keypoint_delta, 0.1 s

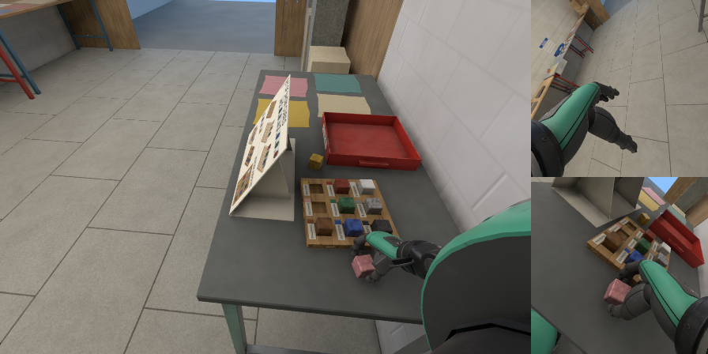R 248 567 288, -14 99 -4, -16 2 99, 50, tips 15 14 125, 23 80 126, 6 77 126, -10 40 66, -22 39 60. L -578 241 106, 0 100 0, 42 0 -91, 96, tips 15 12 123, 21 -106 124, 4 -106 125, -13 -107 122, -28 -104 102. Base. Head -25 42. Camera 593, 1 69 72, 100 -1 0

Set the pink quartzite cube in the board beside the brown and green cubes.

R500500500499500508501500492t500504500i500495500m500494500r500500500l500500500 L500500500 B500500500
